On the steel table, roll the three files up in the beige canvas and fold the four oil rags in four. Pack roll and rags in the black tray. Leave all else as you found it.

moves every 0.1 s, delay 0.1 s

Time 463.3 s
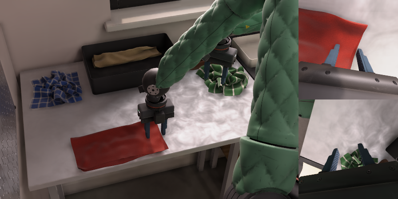C542 R557706504500600500412500548050e679624490 L505739470500600495596502529044e579584447

hold
L500501499500500500493
L499500498
L498501498
L497501498
L497501498500500499493
L497501497
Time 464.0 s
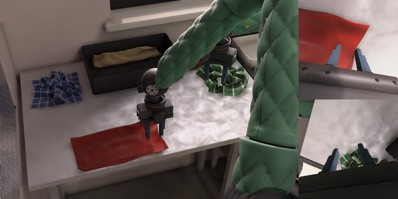C542 R557706504500600500412500548050e679624490 L504739470499600495596502529030e578584447

L497501497500500500493
L497501498
L497501498500501499493
L497500498
L497501498500500500494
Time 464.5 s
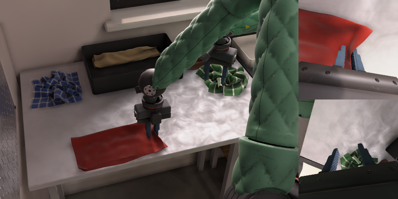C542 R557706504500600500412500548050e679624490 L502739469500600495596502528016e576583447

hold
L500501498499500500497
hold
L501501499500500500497
hold
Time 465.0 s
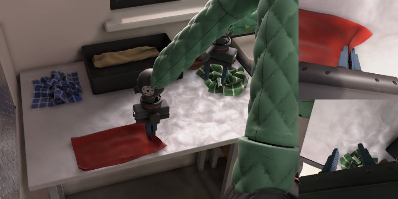C542 R557706504500600500412500548050e679624490 L501739469500600494596502528003e576584448

hold
hold
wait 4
L499495498
L497489497501500499500
R501498499 L494481496502500499500
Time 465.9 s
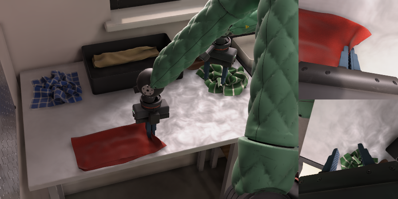C542 R557706504500600500412500548050e679624490 L501737468500600495596501528003e576582446

L491477495503500499500
L489476494
L487477494502500500500
L485478495
L484479494501500500500
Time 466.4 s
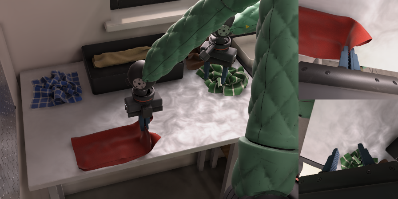C542 R557706504500600500412500548050e679624490 L494725466501600499596499528003e574576439

L483481493501500500500
L481482493502500499500
L481484492501500498500
L481485492501500497500
L480487492501500497500
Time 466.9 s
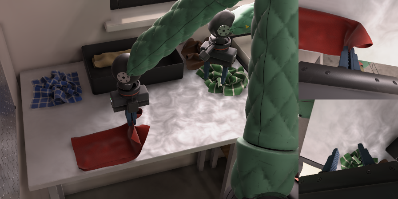C542 R556706504500600500412500548050e679624490 L484717463504600501596496528003e567572434

L479489492501500497500
L478493491501500496500
L478496491501500496500
L477499491501500496500
L478501492501500496500
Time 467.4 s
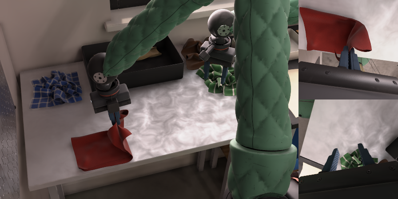C542 R556706504500600500412500548050e679624490 L471714459511599503595488528003e552570432

L480502493502500497500
L484501493502500497500
L488500494
L492500496500500498500
L497499498500500499500
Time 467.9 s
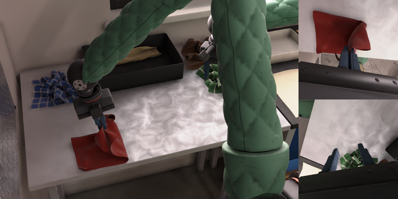C542 R557706504500600500412500548050e679624490 L463716456517599505594483528003e540571430

hold
hold
hold
hold
hold
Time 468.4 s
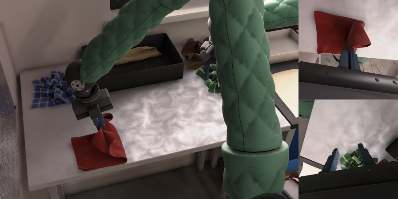C542 R557706504500600500412500548050e679624490 L462716456517598505594483528003e539571430

hold
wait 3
L500499498501500497500
L499500498502500493500
L497502498504500489500
L496503498504500487500
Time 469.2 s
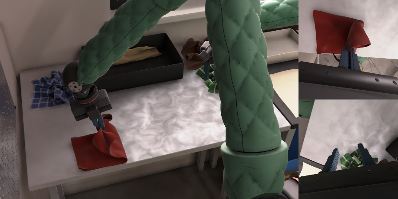C542 R557706504500600500412500548050e679624490 L462716456523597506593476528003e531571427

L497503497504500486500
L498502498505500486500
L498502498505500486500e462514500
L497503497505500486500e466520510
L497506497504500486500
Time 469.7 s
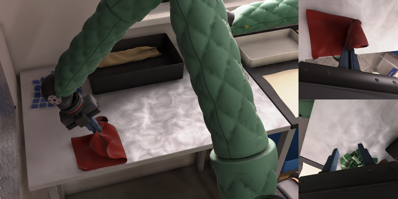C542 R557706504500600500412500548050e680624490 L460719455547587514584451524003e512575424

L497507498504499486500
L497506497504499487500
L497504497504500489500
L499502498503500492500
L500501498502500494500
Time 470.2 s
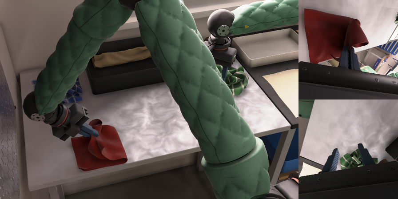C542 R556706504501600500412500548050e680624490 L457723454565573519570432521003e494581419

L501500499
hold
hold
hold
hold
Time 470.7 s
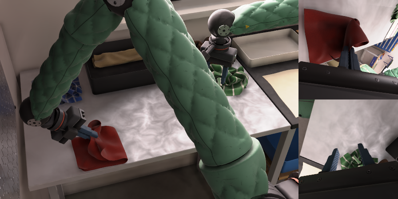C542 R557706504500600500412500548050e680624490 L457724454568571520568429520003e492582418

hold
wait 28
L498501498500500501500
L495504497499500503500
L491507496498500504500
L489509495498500505500
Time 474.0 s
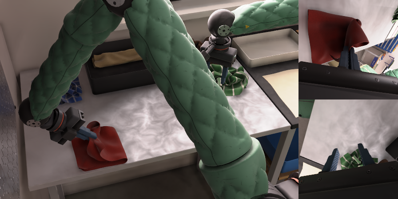C542 R556706504500600500412500548050e680624490 L455725453566573519569431521003e492583420

L489511495499500506500
L491512495499500507500
L494512495498500506500
L496510496498500505500
L497507498499500504500
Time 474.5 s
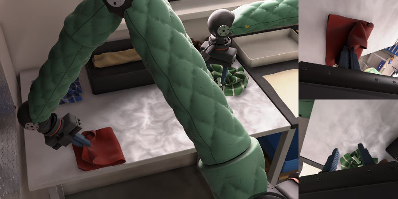C542 R557706504500600500412500548050e680624490 L450732451558579517576439523003e492586424

L498505498499500504500
hold
hold
hold
hold
L501498499500500500517
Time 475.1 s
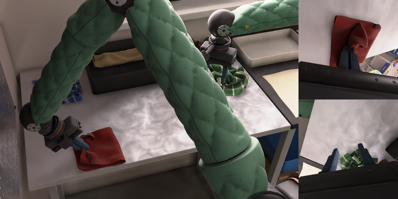C542 R557706504500600500412500548050e680624490 L449734451555582516578443524003e493586425

hold
hold
hold
hold
hold
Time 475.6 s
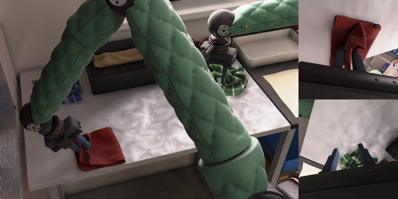C542 R556706504500600500412500548050e680624490 L449734451555582516578443524020e493586425

hold
hold
hold
hold
hold
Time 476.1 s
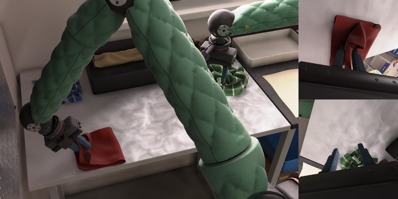C542 R557706504500600500412500548050e680624490 L449734451555582516578443524020e493586425

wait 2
L497498498500500503500
L492498497499500506500
L488498495497500508500
L485498494497500510500
L483497494497500511500
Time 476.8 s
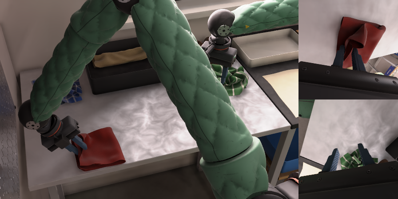C542 R557706504500600500412500548050e680624490 L444734449546588513584452525020e497586428

L482496493497500512500
L484493494497500511500
L487490495497500511500
L492487497497500509500
L498484499497500507500
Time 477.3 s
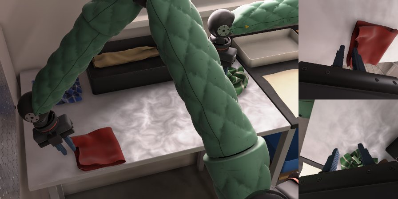C542 R556706504501600500412500548050e680624490 L436731447528596508592471528020e506584433

L500482500498500506500
L501482500499500505500
L501484499499500505500
L501486499499500504500
L500489499499500503500
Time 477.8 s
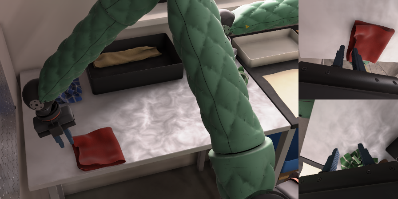C542 R557706504500600500412500548050e680624490 L436723447519598506594480528020e516580434

L500491499499500502500
hold
hold
hold
L508498502500500502516
